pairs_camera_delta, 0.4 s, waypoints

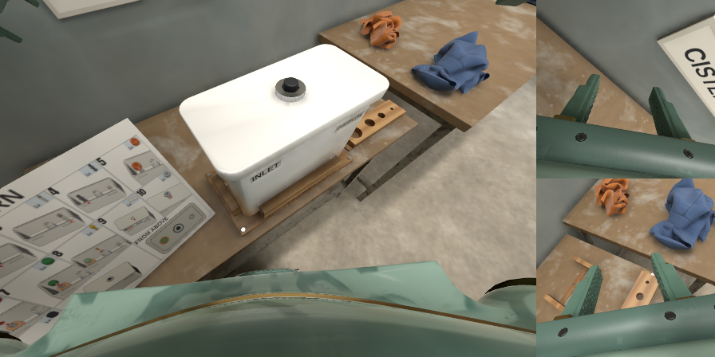R 410 -353 337, 25 -43 87, 96 26 -14, 60. L -430 -280 305, -33 -21 92, 48 -88 -3, 60. Base. Camera 504, 0 -47 -88

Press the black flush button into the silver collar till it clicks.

R: position x=+0 y=+0 z=+0 | L: position x=-74 y=-13 z=+3 rotation rx=+3.2 ry=-7.9 rz=+14.3 | base forward=+0 left=+0 turn_left=+0.0
